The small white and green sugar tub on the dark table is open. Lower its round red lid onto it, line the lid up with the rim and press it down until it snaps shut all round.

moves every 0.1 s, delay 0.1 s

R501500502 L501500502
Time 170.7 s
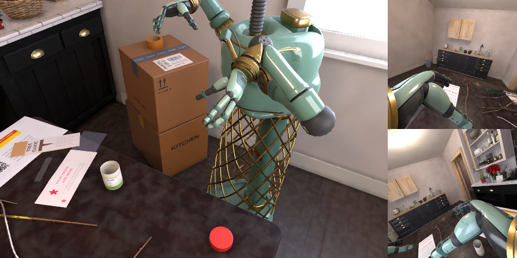C540 R488566443519534408403494478080t513490603i518589604m503590605e498559543 L504587379419557484484505599080t513510603i518411604m503411605e569596380

L504506496500500499500
L509515487501499498500
L513526479501499497500e514538504
L516535475501498496500e522542510
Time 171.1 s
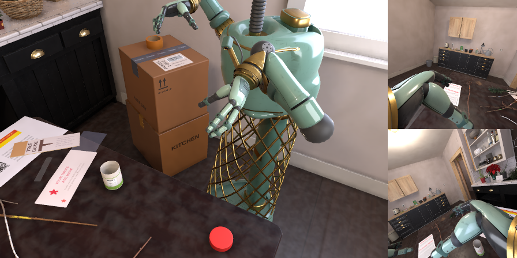C540 R488566443519534408403494478080t513490603i518589604m503590605e498559543 L506592375420559485484504599080t513510603i518411604m503411605e570601380

L519540476502497495500e528539516
L519542479502498495500e528536521
L518545483502498494500
L517547486502498494500
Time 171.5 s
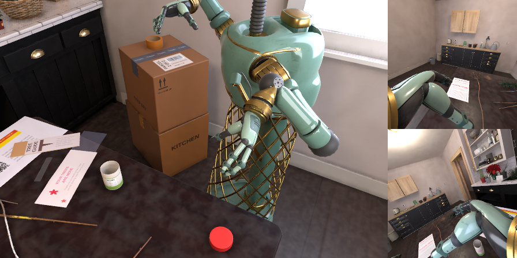C540 R488567443519534408403494478080t513490603i518589604m503590605e499559543 L514610364425565485482502598080t513510603i518411604m503411605e581619387

L516549490501498495500
L516550495501497495500
L514551499502497495500
L512551500502498495500e520497522
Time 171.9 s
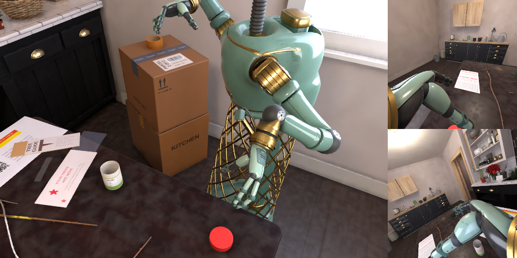C540 R488566443519534408403494478080t513490603i518589604m503590605e499559543 L521633360431571483478502598080t513510603i518411604m503411605e592630400

L510551501502498495500e520486513
L508551502502498495500e512484503
L505548502502498495500e504487494
L501543502502499495500e497492488
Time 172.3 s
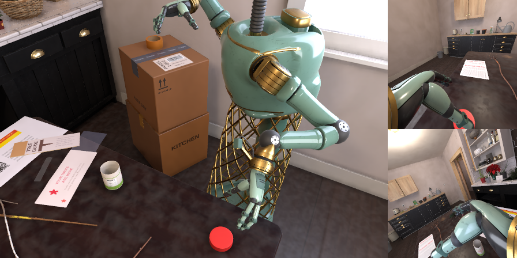C540 R488566443519534408403494478080t513490603i518589604m503590605e498559543 L525656360437576484476501597080t513510603i518411604m503411605e600627407

L499535502502499496500e493495486
L498527501501499497500e491499489
L498518501500499498500
L499510501
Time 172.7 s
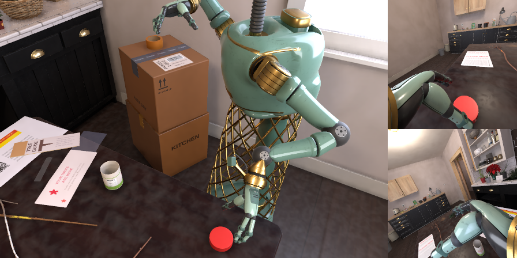C540 R488566443519534408403494478080t513490603i518589604m503590605e498559543 L524670360442580484474500597080t513510603i518411604m503411605e597625402

L500505501
L500502501501500500500
hold
L500500501
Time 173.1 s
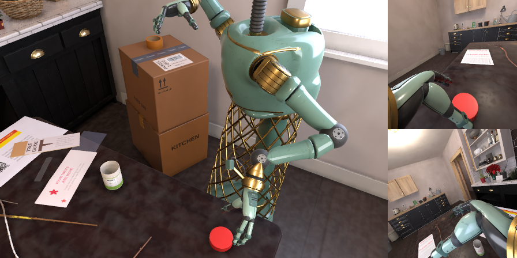C540 R488566443519534408403494478080t513490603i518589604m503590605e498559543 L524673360442580485474500597080t513510603i518411604m503411605e596626402

hold
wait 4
L502499502
hold
hold
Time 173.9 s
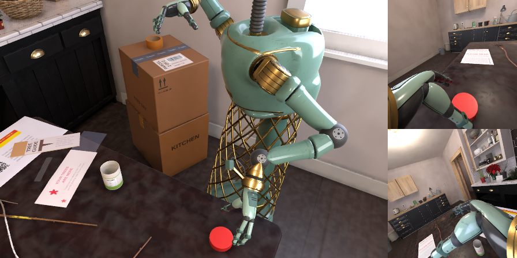C540 R488566443519534408403494478080t513490603i518589604m503590605e498559543 L524673360442580485474500597080t513510603i518411604m503411605e596626402

L499501501t500499500i500501500m500501500
L493510498t500497501i500502501
L488519496t500490503i500506502m500504501
L490522497t500499500i500501500m500502500
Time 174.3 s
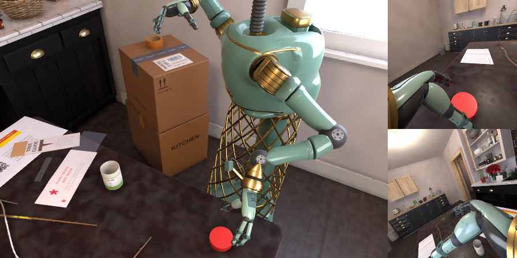C540 R488566443519534408403494478080t513490603i518589604m503590605e498559543 L522675360442580485474500597080t513509604i518412605m503411605e595627401

L494521499500500499500
L498516500t500504499
L500509501
L501504501
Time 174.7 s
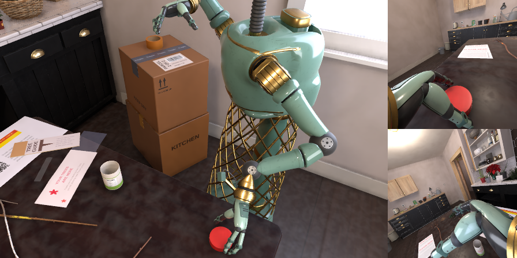C540 R488567443519534408403495478080t513490603i518589604m503590605e498559543 L519684359443581484474500597080t513507604i518416606m503413605e590632400

hold
hold
hold
Lt500493500i500501499m500505500
Li500501499
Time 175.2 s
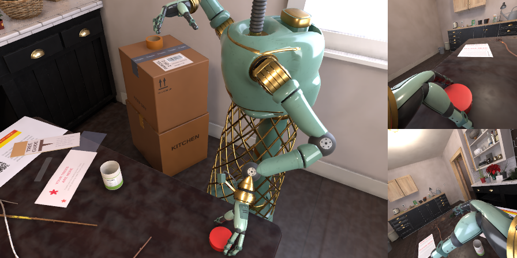C540 R488566443519534408403494478080t513490603i518589604m503590605e498559543 L519685359443581484474500597080t513508604i518417606m504413605e589633400

Lt500494500i500500499m500505500
Lt500495500m500505500
Lt500494500i500497498m500505500
Lt500494500i500495498m500505500
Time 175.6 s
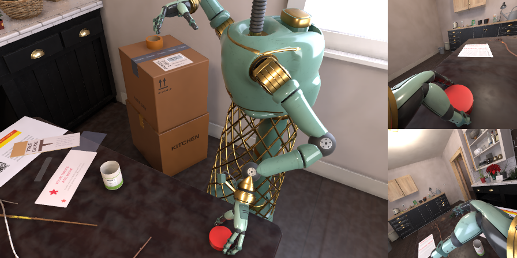C540 R488566443519534408403494478080t513490603i518589604m503590605e498559543 L519685358443581484474500597068t513501604i517421607m504418605e589633400

Lt500500501i500492498m500505500
Lt500501500m500505500
Lt500495500i500497499m500501500
Lt500488500i500503501m500501500
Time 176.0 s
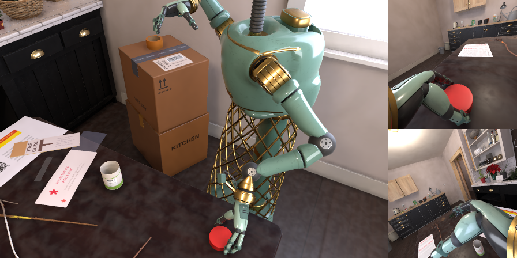C540 R488566443519534408403494478080t513490603i518589604m503590605e498559543 L519685359443581484474500597068t513500605i517415606m504423605e589633400

Lt500484500i500506502m500502500
Lt500488500m500505500
Li500504501m500508500
Le497490489
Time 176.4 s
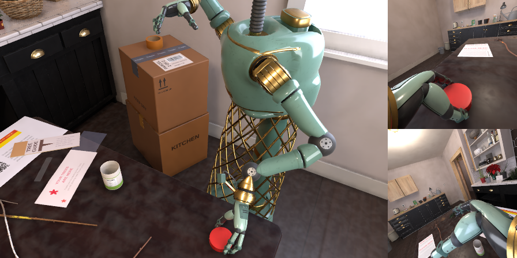C540 R488566443519534408403494478080t513490603i518589604m503590605e498559543 L519685359443581484474500597063t513494605i518417606m504420605e589633400

Le494481480
Le491479479
Le489480481
L500496501e490480483
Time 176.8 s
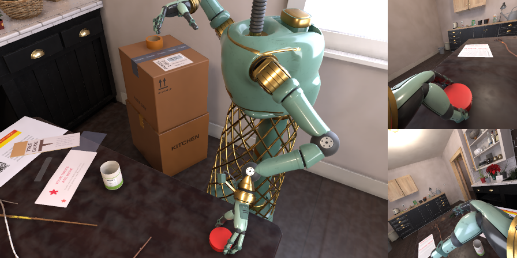C540 R488566443519534408403494478080t513490603i518589604m503590605e498559543 L519685359443580484474500597062t513494605i518418606m504420605e587626394

L498486503500502500500e494479487
L492476506500505500500e499481492
L482470512500508500500
L473468517499510501500
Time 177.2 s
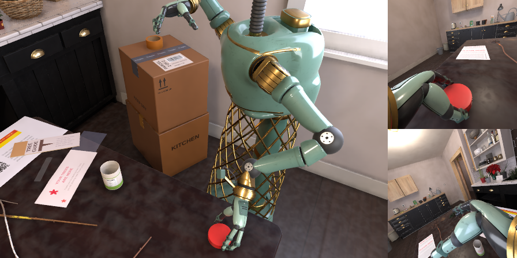C540 R488566443519534408403494478080t513490603i518589604m503590605e498559543 L517679360442581487477500597062t513494605i518418606m504420605e585617388

L465471521499511501500
L459477524500511500500
L458481524500510500500
L459484523500510500500e436454486
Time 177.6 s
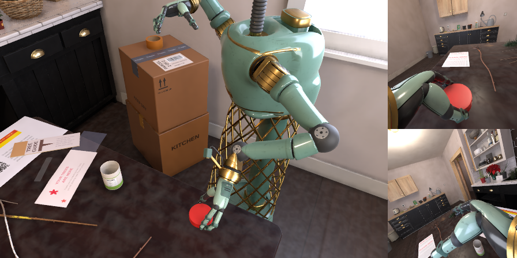C540 R488566443519534408403494478080t513490603i518589604m503590605e498559543 L502667369441580496493500600062t513494605i518418607m504420605e575610382

L457486526500511500500e441464497
L455488529500512501500e446476505
L455490528500511501500
L456492527500511500500
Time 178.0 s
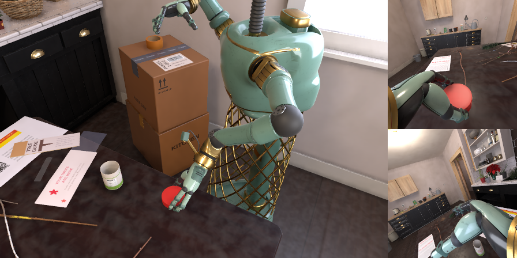C540 R488567443519534408403495478080t513490603i518589604m503590605e499559543 L483661380441580505509501600062t513494605i518418607m504420605e549594380

L455493527500511500500
L455494528501511501500
L455495527500512501500
L456496526500511501500
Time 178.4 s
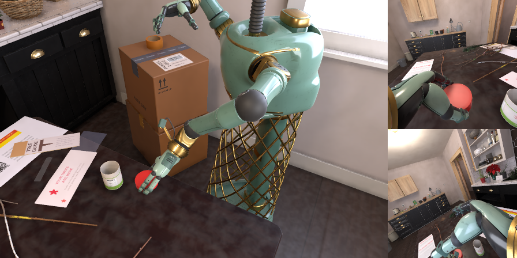C540 R488566443519534408403494478080t513490603i518589604m503590605e499559543 L463659392442580515524500597062t513494605i518418607m504420605e530589387

L460497524500510501500t499491500
L465499521500509500500
L472500516500507500500
L479500512500505501500
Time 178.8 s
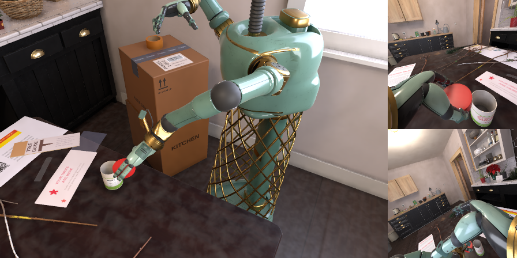C540 R488566443519534408403494478080t513490603i518589604m503590605e499558543 L445658403445580523539500592062t513495605i518418607m504421605e518590396

L488501507499504501500
L494501504
L498500502
hold
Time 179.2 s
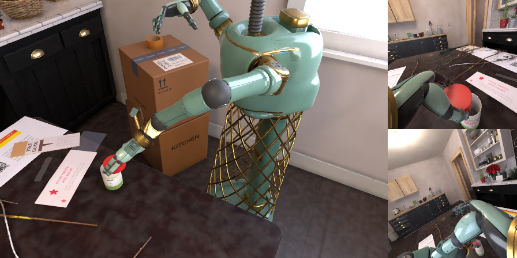C540 R488566443519534408403494478080t513490603i518589604m503590605e499558543 L438659407446580526544500590062t513495605i518419607m504421605e513591401

L500500500
hold
hold
L496500505500500501500
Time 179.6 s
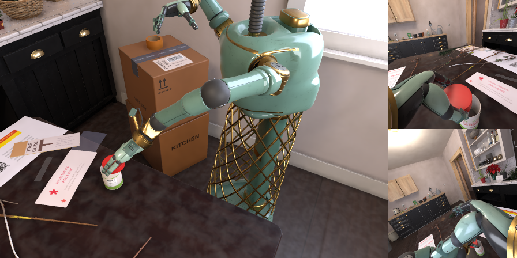C540 R488566443519534408403494478080t513490603i518589604m503590605e499558543 L437659407446580526544500590062t513495605i518419607m504421605e513592401

L490502509t500485499i499505501m501509500
L489505510t500484499i499506501
L492508508499501501500
L496509505
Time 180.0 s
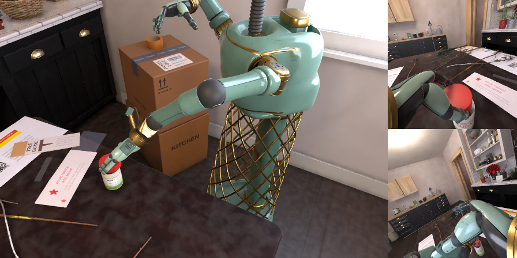C540 R488566443519534408403494478080t513490603i518589604m503590605e499558543 L433660410446580526544501590062t513494605i517419607m504421605e510594404

L499508502
L501506501
L502504500
L502504500
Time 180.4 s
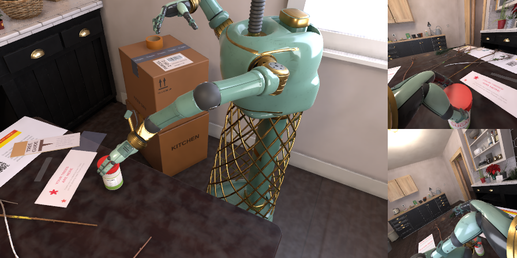C540 R488566443519534408403494478080t513490603i518589604m503590605e499558543 L432664411445579526545502589062t513494605i517419607m504421605e509597406

L502505501
L502505501
L502505501
L502506501
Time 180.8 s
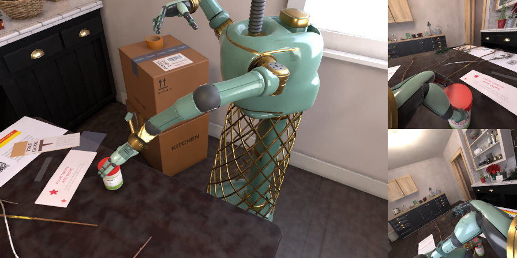C540 R488566443519534408403494478080t513490603i518589604m503590605e499558543 L432666411445579526545502589061t513494605i517419607m504421605e508599406

L502506501
L501506500
L502507500
L502507501
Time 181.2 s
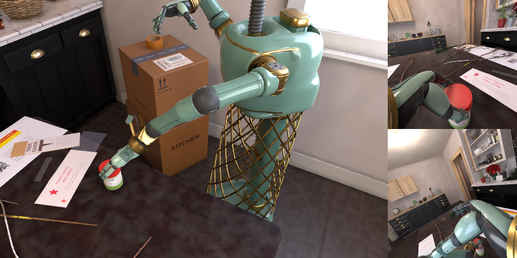C540 R488566443519534408403494478080t513490603i518589604m503590605e499558543 L432669411445579526545502589062t513494605i517419607m504421605e508601407

L501508501
L501509501
L501509501
L500507501
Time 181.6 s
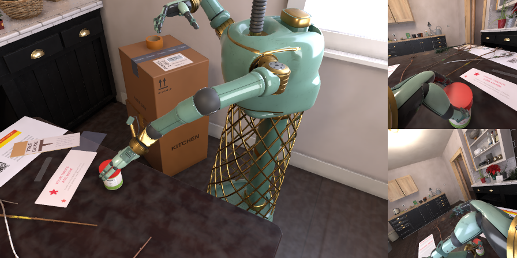C540 R488566443519534408403494478080t513490603i518589604m503590605e499559543 L432670411445579526545502589062t515494605i518418606m505421605e508602407

Lt497485499i500507501m499509500
L500503501
L500499501
L501496501
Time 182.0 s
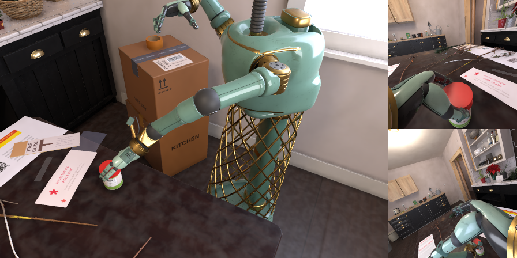C540 R488566443519534408403494478080t513490603i518589604m503590605e498559543 L432670411445579526545502589061t514494605i518419606m504421605e508603408

L501494501
L502493501
hold
hold
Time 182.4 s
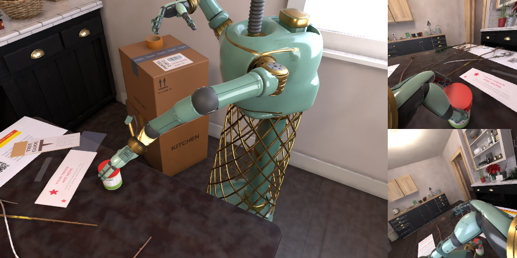C540 R487567443519534408403495478080t513490603i518589604m503590605e499559543 L431669411445580526545501589061t511494605i518419606m504421605e508600407

hold
hold
hold
L501503500t502485499i499505501m500510499
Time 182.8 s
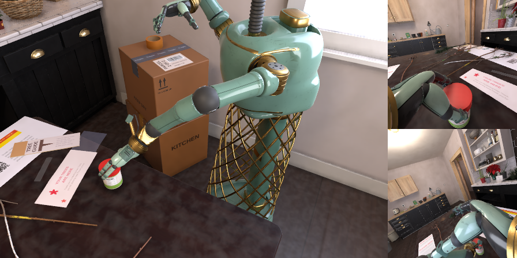C540 R488566443519534408403494478080t513490603i518589604m503590605e499558543 L432668411445579526545502589061t511494605i518419606m504421605e508600407

L502507501
hold
hold
hold
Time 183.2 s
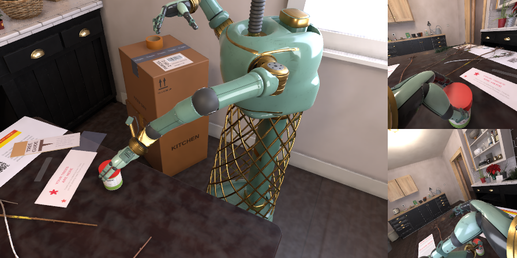C540 R488566443519534408403494478080t513490603i518589604m503590605e499558543 L432670411445579526545502589061t513494605i518419606m503421605e508601407

L501501501
hold
Lt500489499i500505501m501507500
Lt500496500i500502500m500502500
L501500501t500501500i500499500m500499500
Lt500502500i500498499m500498500
Lt500503500i500497499m500497500
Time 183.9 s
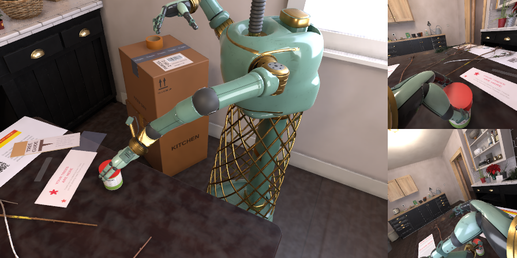C540 R488566443519534408403494478080t513490603i518589604m503590605e499559543 L432670411445579526545502589064t513495605i518418606m503420605e508602407

L502499501t500504500m500496500
L502497501t500514499i500495499m500492500
L503490501i500493498m500493500
L505481501i500493498e504489494
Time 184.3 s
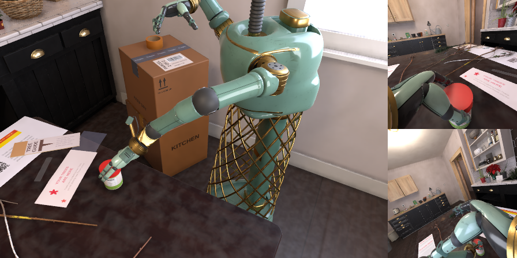C540 R488566443519534408403494478080t513490603i518589604m503590605e499558543 L432669411445579526545502589073t513502605i518417606m503415605e508601407

L509474502i500496499
L514469504
L519468505
L522470505
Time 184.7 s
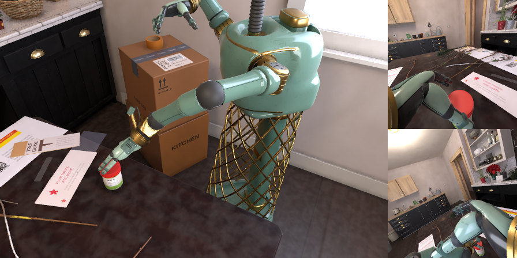C540 R488566443519534408403494478080t513490603i518589604m503590605e499558543 L435659411445579526545502589080t513511603i518411604m503411605e511593403

L522476505
L519481504
L515486503
L512491503
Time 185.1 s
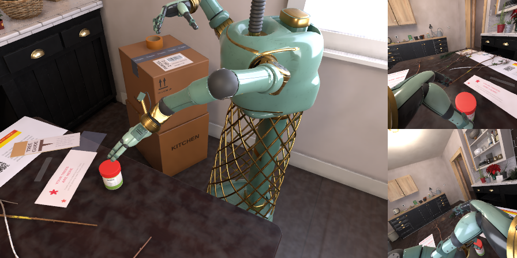C540 R488566443519534408403494478080t513490603i518589604m503590605e499558543 L444648413445579526545502589080t513511603i518411604m503411605e518583399

L507495502
hold
L501500501
hold
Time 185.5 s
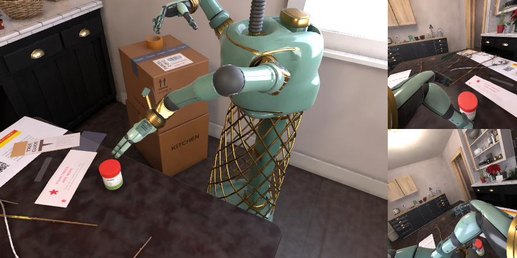C540 R488566443519534408403494478080t513490603i518589604m503590605e499558543 L447645414445579526545502589080t513511603i518411604m503411605e520581398

hold
hold
hold
hold
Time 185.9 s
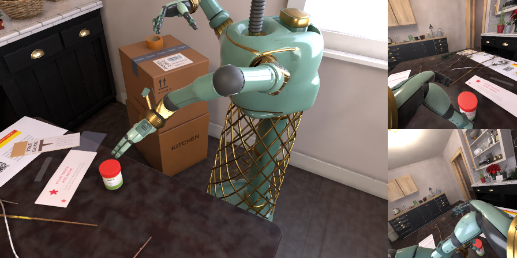C540 R488566443519534408403494478080t513490603i518589604m503590605e499558543 L447645414445579526545502589080t513511603i518411604m503411605e520581398

hold
R501500501
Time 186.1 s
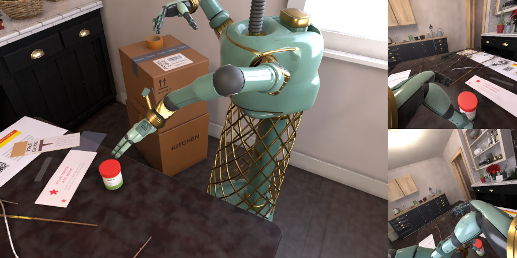C540 R488566443519534408403494478080t513490603i518589604m503590605e499558543 L447645414445579526545502589080t513511603i518411604m503411605e520581398

hold
hold
hold
hold
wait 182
done
